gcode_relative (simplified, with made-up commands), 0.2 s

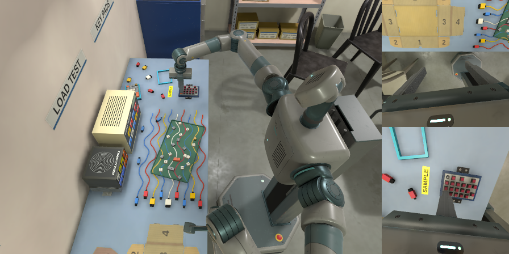R 480 -583 40, 1 -1 -100, -99 15 -1, 0. L 427 339 272, 0 0 -100, 0 -100 0, 128. Base. Camera 512 476 1119, -5 -58 -81, -100 10 -1

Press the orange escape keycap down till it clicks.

T1 G91 G1 X2.9 Y4.4 Z21.3 A0.1 B0.0 C-0.6 S0.3
T2 G91 G1 X2.0 Y-1.8 Z-0.3 A0.1 B0.1 C0.0 S128.0
